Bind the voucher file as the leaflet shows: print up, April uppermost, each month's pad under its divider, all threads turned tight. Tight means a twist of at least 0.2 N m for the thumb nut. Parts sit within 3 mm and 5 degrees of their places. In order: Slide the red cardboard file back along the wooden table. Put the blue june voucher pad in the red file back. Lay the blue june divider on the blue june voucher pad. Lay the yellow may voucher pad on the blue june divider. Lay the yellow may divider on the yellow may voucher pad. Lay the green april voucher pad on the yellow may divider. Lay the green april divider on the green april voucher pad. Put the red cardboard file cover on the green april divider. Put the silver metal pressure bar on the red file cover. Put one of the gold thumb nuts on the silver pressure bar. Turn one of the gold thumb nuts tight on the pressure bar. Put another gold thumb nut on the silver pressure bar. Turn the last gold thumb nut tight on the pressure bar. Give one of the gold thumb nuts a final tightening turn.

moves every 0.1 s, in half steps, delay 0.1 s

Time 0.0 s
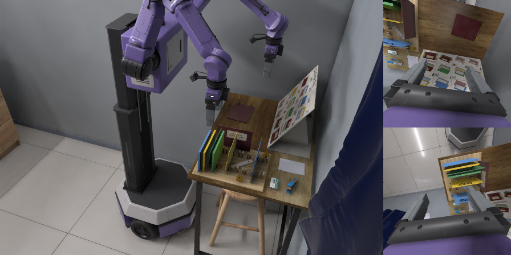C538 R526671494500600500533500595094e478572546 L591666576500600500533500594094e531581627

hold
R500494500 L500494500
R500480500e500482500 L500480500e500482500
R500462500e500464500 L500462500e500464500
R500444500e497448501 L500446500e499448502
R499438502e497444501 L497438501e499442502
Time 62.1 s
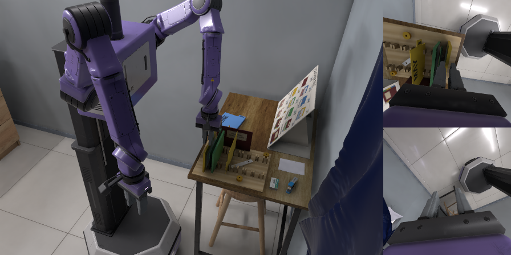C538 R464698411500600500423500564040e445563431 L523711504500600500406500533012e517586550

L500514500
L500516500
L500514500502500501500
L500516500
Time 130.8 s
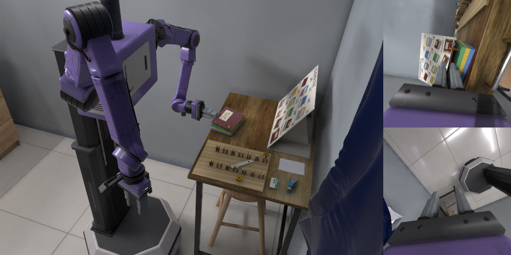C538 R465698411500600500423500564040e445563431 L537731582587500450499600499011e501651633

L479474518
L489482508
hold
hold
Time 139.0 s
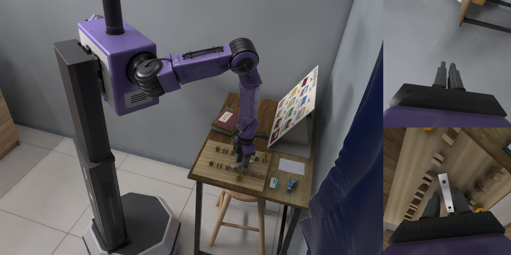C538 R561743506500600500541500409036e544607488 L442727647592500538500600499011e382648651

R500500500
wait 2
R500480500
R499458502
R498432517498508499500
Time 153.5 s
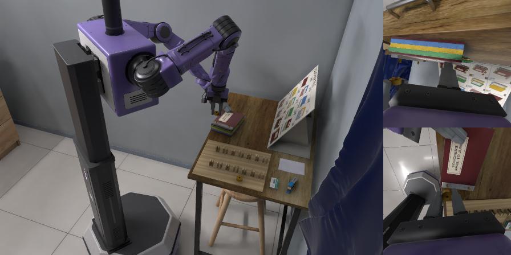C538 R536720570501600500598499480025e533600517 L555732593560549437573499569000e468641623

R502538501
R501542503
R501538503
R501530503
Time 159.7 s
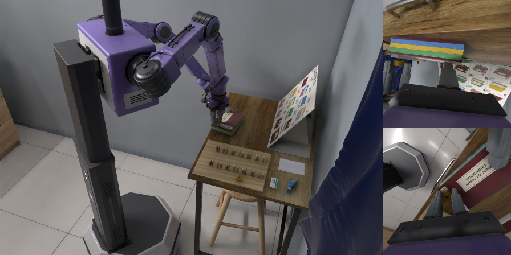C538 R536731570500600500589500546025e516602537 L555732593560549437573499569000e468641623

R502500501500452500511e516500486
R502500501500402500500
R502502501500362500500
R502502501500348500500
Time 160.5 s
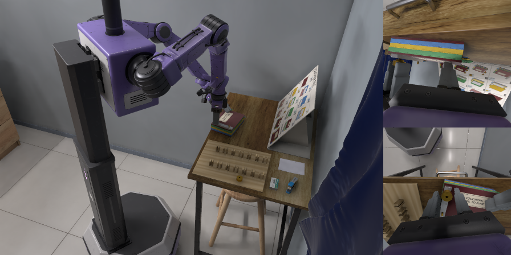C538 R536731571500600500503500600036e525603530 L555732593560549437573499569000e468641623

R502500501499342502500e548528453
R502500501499342502500
R502502501500344500500
R502502501502344501500e538534454
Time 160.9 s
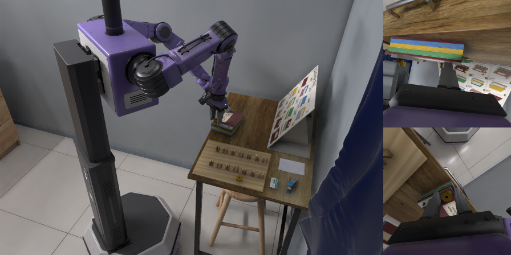C538 R536731570500600500425500566036e532607523 L555732593560549437573499569000e468641623

R502502501500344500500
R502502501500342500500e533540454
R504500502500342500500
R504500502500342500500
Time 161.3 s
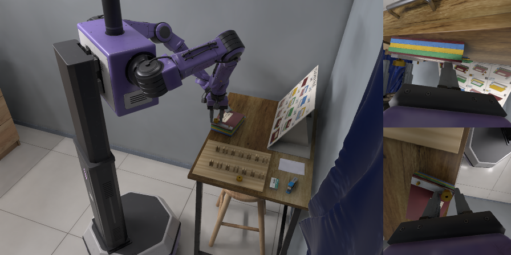C538 R536731570500600500401500484036e538612516 L555732593560549437573499569000e468641623

R502500501500342500500e520536466
R502502501500342500500
R502502501502342501500
R502502501501342503500e513532471
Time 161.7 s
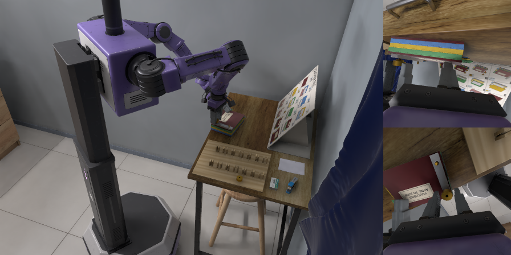C538 R536731570500600500449500414036e541618510 L555732593560549437573499569000e468641623

R502502501500342500500
R502502501500342500500e511536474
R502502501500342500500
R502500501500342500500
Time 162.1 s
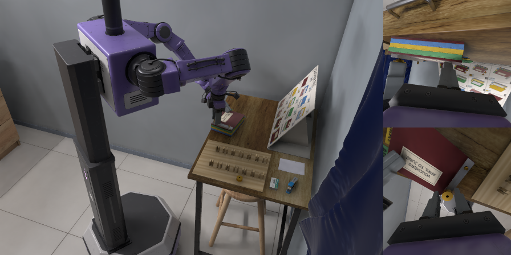C538 R536731570500600500524500403036e543623506 L555732593560549437573499569000e468641623

R502500501500342500500e505526482
R499502502502350501500
R502502501500390500500
hold
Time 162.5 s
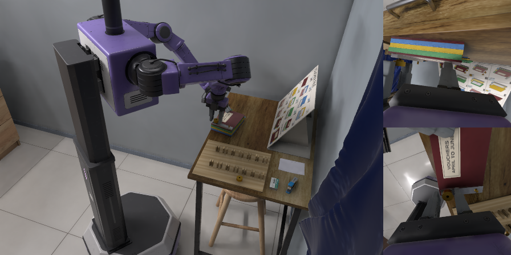C538 R536731571500600500594500466036e544627503 L555732593560549437573499569000e468641623

hold
hold
R502502501499498502500
hold
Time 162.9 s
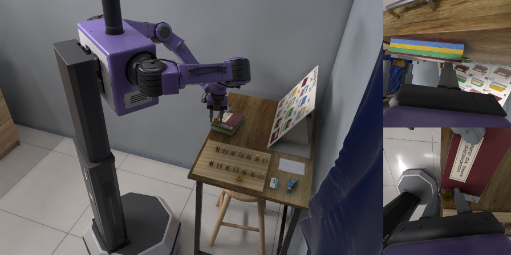C538 R536731571500600500600499492036e544628502 L555732593560549437573499569000e468641622

hold
hold
hold
R502500501500548500464e500494500
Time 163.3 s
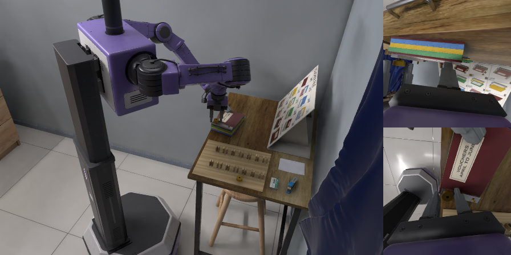C538 R536731570500600500600500492036e544629502 L555732593560549437573499569000e468641622

R502500501500596500500
R502500501500634500500e498482512
R502500501500650500500
R502500501500654500500e495478518
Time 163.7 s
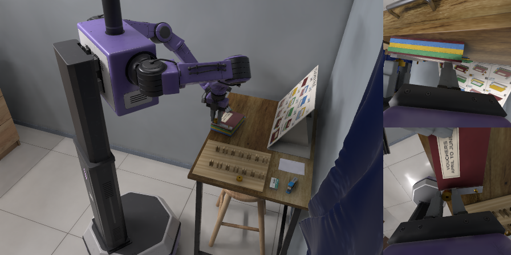C538 R537731570500600500584500445024e544627503 L555732593560549437573499569000e468641623

R500500500500656500500
R500500500500656500500e492472519
R502500501498656499500
R502500501498656499500e490474524
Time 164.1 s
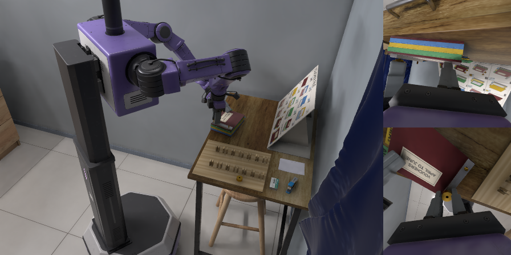C538 R537731570500600501513501401024e543623506 L555732593560549437573499569000e468641623

R501500503498656499500
R501500503500656500500 L496510500
R501500503500656500500e483468532
R502500501500656500500 L497512501
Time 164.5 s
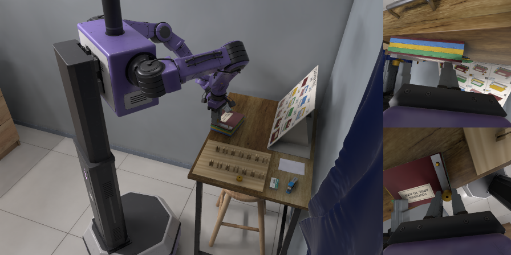C538 R536731570500600501433501426024e541618510 L555732593560549437573499569000e468641623

R502500501500656500500
R502500501500654500500e474470541
R504500502498654499500
R504500502498656499500
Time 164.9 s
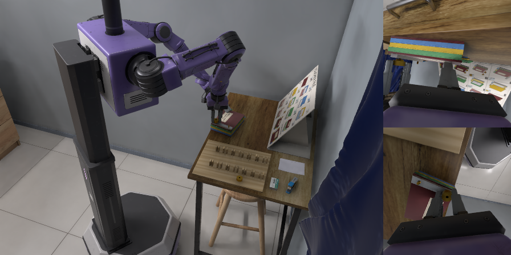C538 R536731570500600501400500503024e538612516 L555732593560549437573499569000e468641623

R504500502500656500500
R504500502500656500500e463474544
R504500502500656500500
R504500502500656500500
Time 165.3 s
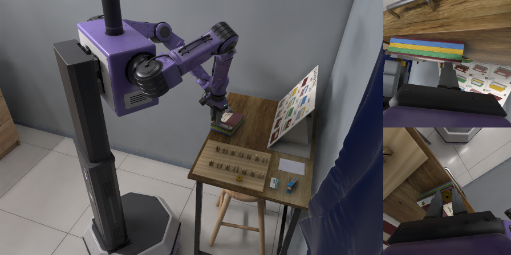C538 R536731570500600500438500578024e532607523 L555732593560549437573499569000e468641623

R504500500498656499500
R504500500498654499500e456482540 L498512499
R504500500499654497500
R504500500499654497500
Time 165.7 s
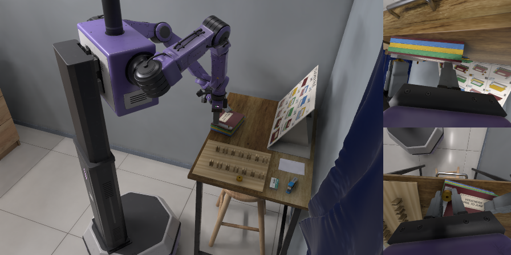C538 R536731571499600500519500598024e525604530 L555732593560549437573499569000e468641623

R504500500498656499500e458492537
R504500500498656499500
R504500500498648499500
R504500500498606499500
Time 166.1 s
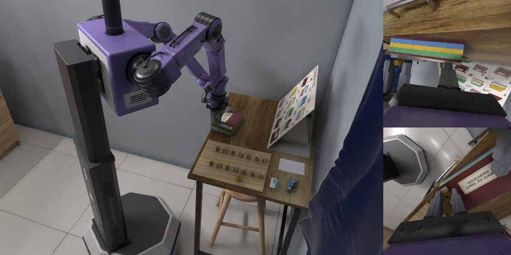C538 R536731571500600500587500549024e519602536 L555732593560549437573499569000e468641623

R504500500498560499500
hold
hold
hold
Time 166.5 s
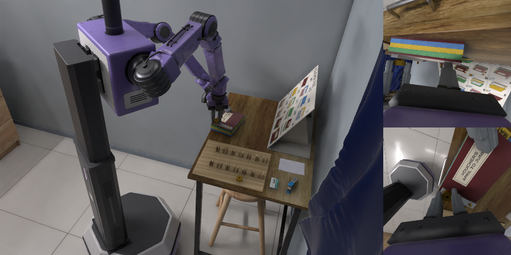C538 R536731571500600500599500514024e515602539 L555732593560549437573499569000e468641623

hold
hold
R503500499500452500512
R503500499500404500500e527500478
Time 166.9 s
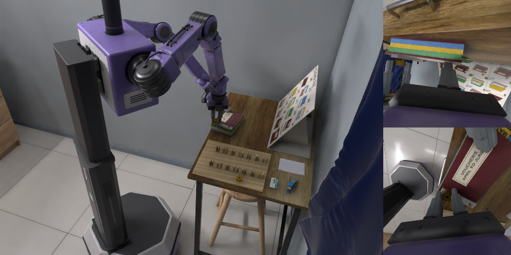C538 R536731571500600500599500514024e514602539 L555732593560549437573499569000e468641623

R502502501500366500500
R500502500500352500500
R502502501500348500500
R499502502499348502500e545512463
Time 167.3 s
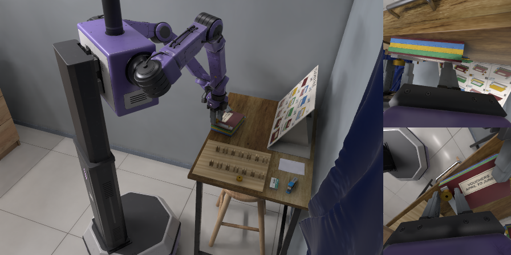C538 R536731570500600500574500567036e519602535 L555732593560549437573499569000e468641623

R502502501499348502500
R504500502500348500500
R502502501500348500500e542518459
R502502501500348500500
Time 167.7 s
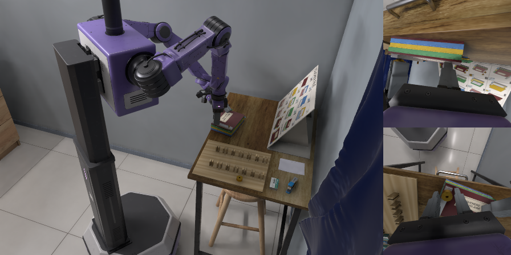C538 R536731570500600500498500600036e526604529 L555732593560549437573499569000e468641623

R502502501500350500500
R502502501500350500500e543532453
R502500501500348500500
R502500501500348500500
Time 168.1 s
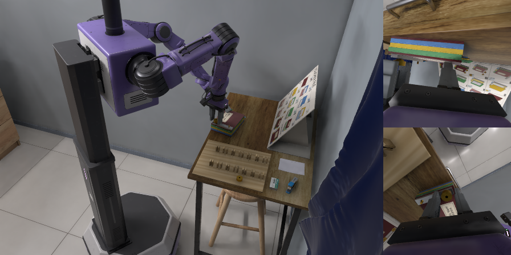C538 R536731570500600500417500556036e532608522 L555732593560549437573499569000e468641623

R504500502500348500500
R504502502500348500500e529534459
R502502501499348502500
R502502501499348502500
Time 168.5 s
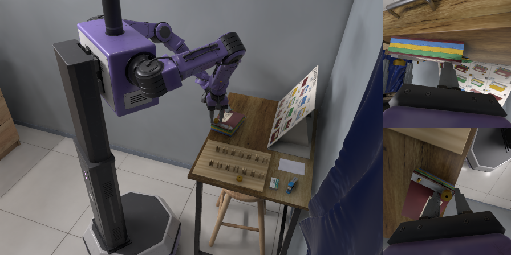C538 R536731571500600500401501485036e538613516 L555732593560549437573499569000e468641623

R502502501500348500500e520538467
R502502501502348501500
R502500501502348501500
R501500503502348501500e513532471
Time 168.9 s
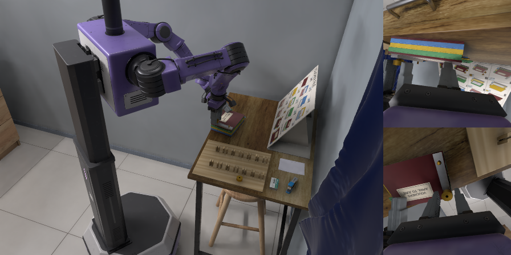C538 R536731571500600500455500411036e541619510 L555732593560549437573499569000e468641623

R501502503500348500500
R502502501500348500500
R502502501500348500500e509528480
R502502501500348500500
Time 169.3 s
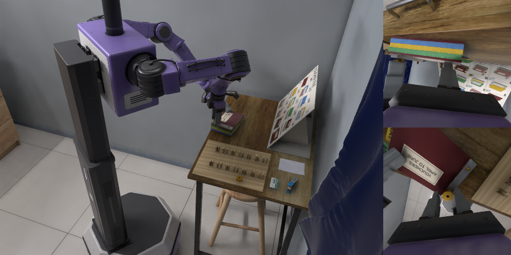C538 R536731571500600500527500404036e543623506 L555732593560549437573499569000e468641623

R502502501502348501500e506530480
R502500501502348501500
R503502499500348500500e504526484
R500502500500356500500
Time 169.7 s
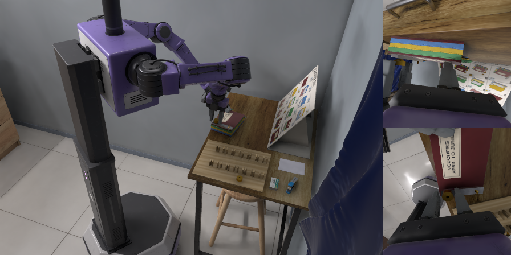C538 R537731571500600500594500466036e544628503 L555732593560549437573499569000e468641623

R500502500500394500500
hold
hold
hold
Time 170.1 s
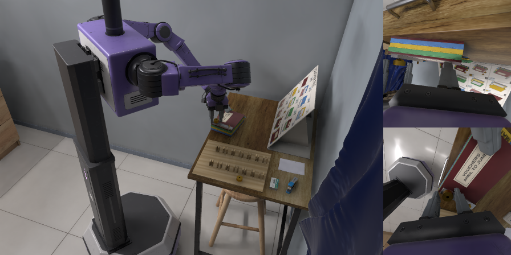C538 R536731570500600500598500521036e544630501 L555732593560549437573499569000e468641623

hold
hold
hold
R502500501500546500464e500498500
R502500501500594500500
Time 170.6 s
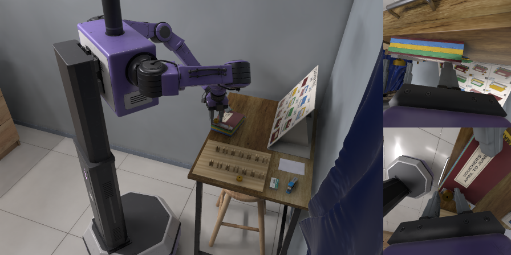C538 R536731570500600500597500522036e544630501 L555732593560549437573499569000e468641623

R502502501500630500500e498482508
R502502501499644502500
R502502501499650502500e497480514
R502502501499652502500
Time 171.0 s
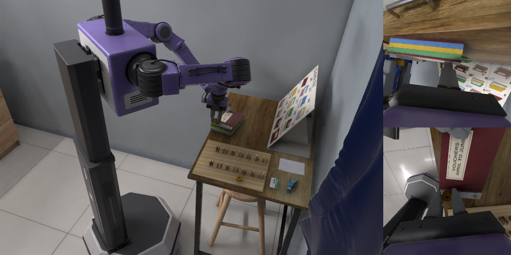C538 R536731570500600500593500464024e544628502 L555732593560549437573499569000e468641623

R500502500500652500500e495480518
R499502502500652500500
R499502502500652500500
R499502502500652500500e491470522
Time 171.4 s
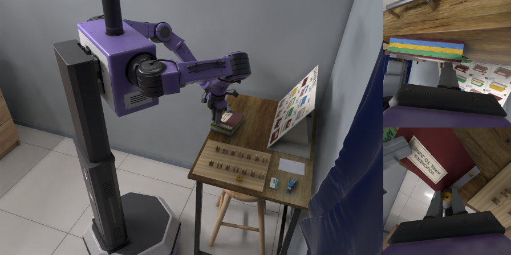C538 R537731570500600500536500407024e543624505 L555732593560549437573499569000e468641623

R501502503500650500500
R501502503500650500500e489476526
R501502503499652502500
R501502503500652500500
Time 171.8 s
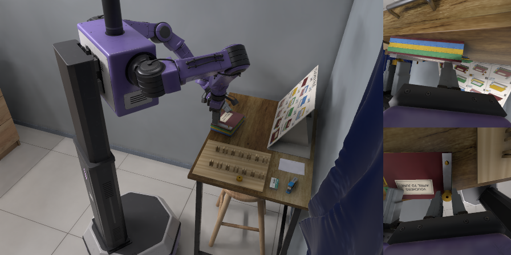C538 R536731570500600501454501411024e542619509 L555732593560549437573499569000e468641623

R501502503500652500500e480466534
R503502504500652500500
R503502504500652500500e476470537
R503502504500652500500
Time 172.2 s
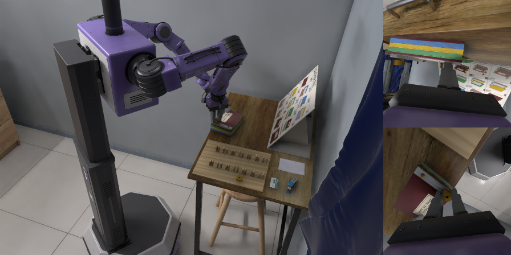C538 R536731570500600501403500475024e539614514 L555732593560549437573499569000e468641623

R503502504500652500500
R504502505500652500500e466472543
R505502503500650500500
R505502503500650500500
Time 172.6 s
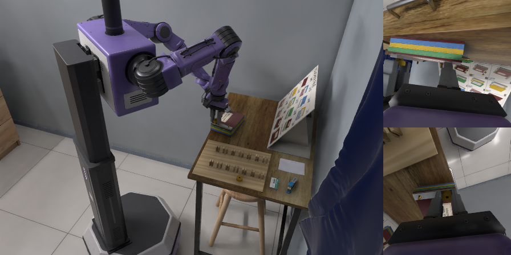C538 R536731570500600500417500556024e534609521 L555732593560549437573499569000e468641623

R505502503498652499500
R505502503498652499500e457480543
R506502501498652499500
R506500501499652497500
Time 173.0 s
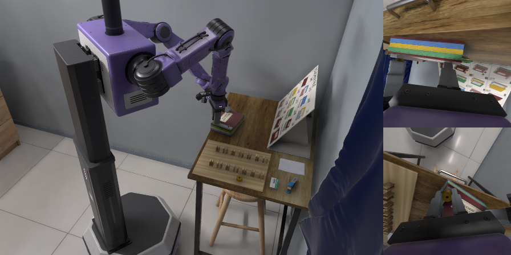C538 R536731570500600500476500597024e528605528 L555732593560549437573499569000e468641623

R506500501499652497500
R506500501499652497500e458490537
R506500501498650499500
R506500501498650499500
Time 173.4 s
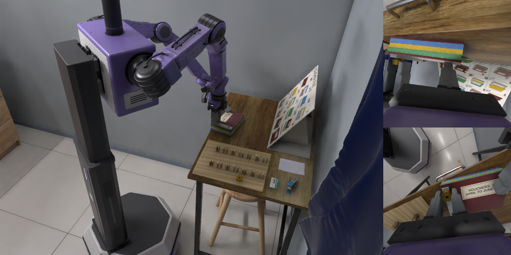C538 R536732571499600500565500576024e521603534 L555732593560549437573499569000e468641623

R506500501498650499500
R504500500498644499500
R504500500498604499500
R504500500498560499500
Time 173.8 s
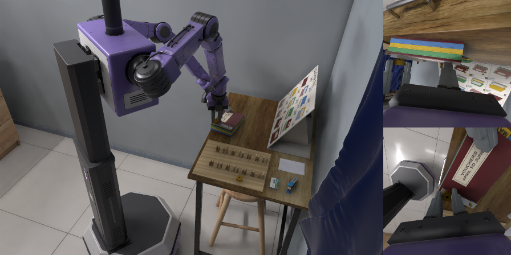C538 R536732571499600500600501503024e515602539 L555732593560549437573499569000e468641623

hold
L498514499
hold
L498512499
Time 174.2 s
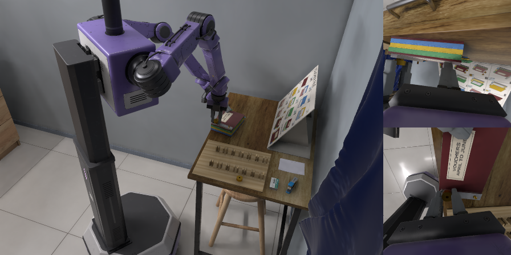C538 R536732571499600500597501477024e513602540 L555732593560549437573499569000e468641623

R502500501500474500512
R502500501500428500500
R500502500500388500500e533500477
R500502500500364500500
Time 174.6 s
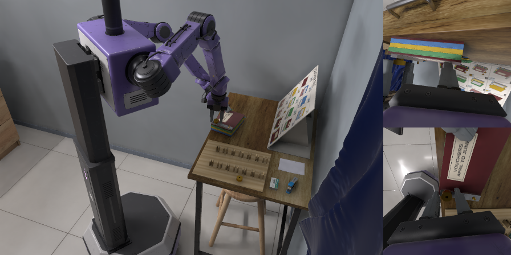C538 R536731571500600500599500489036e513602540 L555732593560549437573499569000e468641623

R502502501500354500500
R502502501500350500500
R502502501499350502500
R502502501499350502500e545512463
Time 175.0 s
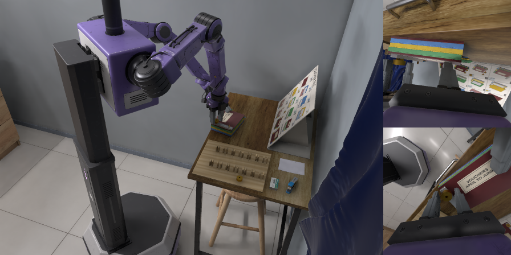C538 R536731570500600500578500562036e519602535 L555732593560549437573499569000e468641623

R502502501499350502500
R502502501500350500500
R502502501502352501500
R502500501502352501500e544522455
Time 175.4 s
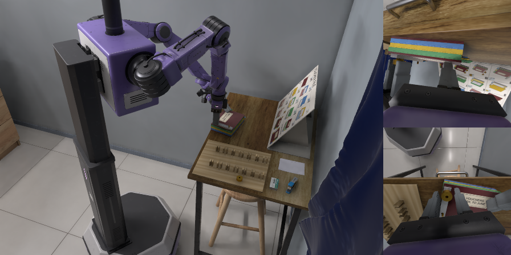C538 R536732570500600499506501600036e526604530 L555732593560549437573499569000e468641623

R502500501499352502500
R502500501500350500500
R504502502500350500500e538530454
R502502501500350500500
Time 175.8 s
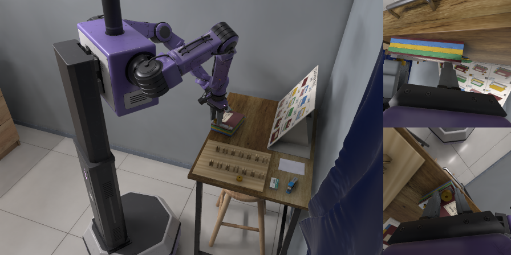C538 R536731571500600500430500571036e533608523 L555732593560549437573499569000e468641623

R502502501500350500500
R502502501500350500500e529534459
R502502501500350500500
R502502501500350500500e524540463
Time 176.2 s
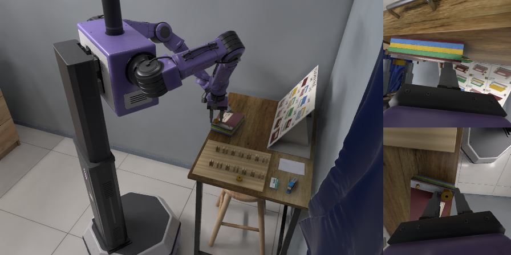C538 R536732571500600500400500495036e538613516 L555732593560549437573499569000e468641623

R504500502500350500500
R502502501500350500500
R502500501500350500500e515534472
R502502501500350500500
